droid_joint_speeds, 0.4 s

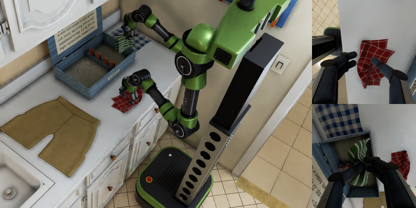R joints -14 22 97 -13 -75 -164, 656 -111 250, 10 -1 -99, -99 7 -10, 0, tips 0 -6 142, 12 7 144, -12 9 145. L joints -13 -17 117 -9 -64 -166, 410 160 98, -3 0 -100, 100 0 -3, 34, tips 0 26 146, 12 -25 147, -12 -25 147. Torso joints 801. Base. Camera -259 1169 1539, 28 -58 -77, -79 -59 15

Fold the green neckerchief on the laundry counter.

[0.02, 0.26, -0.58, 0.00, 0.56, -0.01, 1.00, 0.000, 0.000, 0.000, 0.000, 0.000, 0.000, 0.000, 0.000, 0.000, 0.00, 0.00, 0.00, 0.00, 0.00, 0.00, 0.73, 0.000, 0.000, 0.000, 0.000, 0.000, 0.000, 0.000, 0.000, 0.000, 0.000, 0.000, 0.000, 0.000]
